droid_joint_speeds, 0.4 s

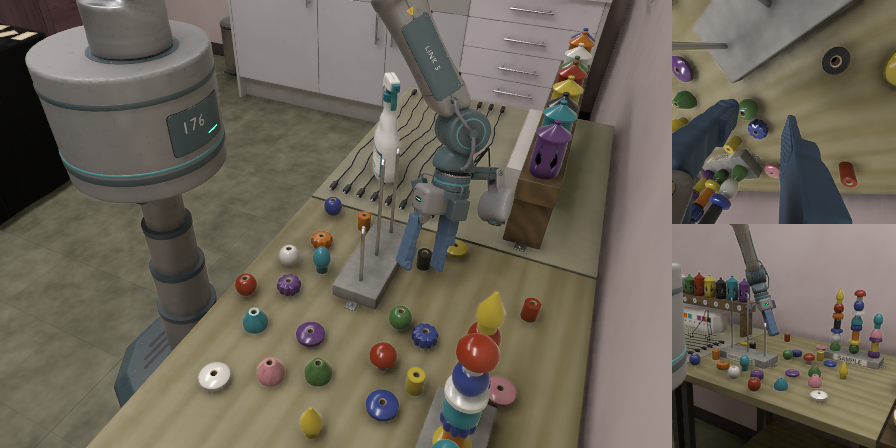R joints -8 76 71 -34 38 80, 677 9 88, 4 -34 -94, 70 69 -21, 55. Torso joints 412. Base. Camera 829 -688 731, -36 69 -62, 89 46 0

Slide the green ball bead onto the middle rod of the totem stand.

[0.21, -0.07, 0.08, 0.54, -0.14, -1.25, 0.39, 0.000, 0.000, 0.000, 0.000]
